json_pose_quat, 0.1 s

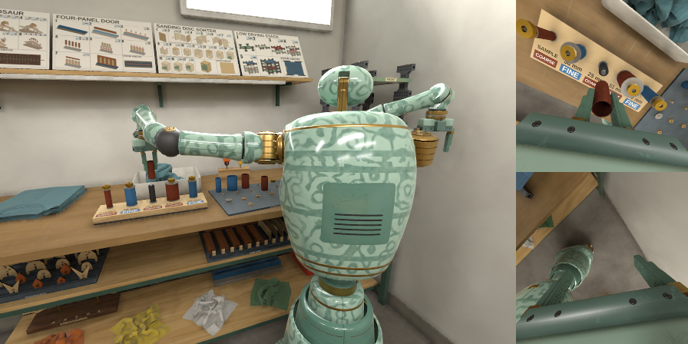R 319 -419 267, 0 0 -100, 0 -100 0, 110. L 245 737 198, 0 0 -100, 66 -75 0, 28. Base. Camera -737 209 445, 96 7 -26, 7 -100 -1
{"right": {"position": [0.319, -0.419, 0.267], "rotation": [0.000, 1.000, 0.000, 0.000], "gripper": 0.110}, "left": {"position": [0.245, 0.737, 0.198], "rotation": [0.000, 0.935, 0.355, 0.000], "gripper": 0.028}, "base": [0.000, 0.000, 0.000]}

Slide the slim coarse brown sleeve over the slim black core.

{"left": {"position": [0.249, 0.742, 0.194], "gripper": 0.023}}
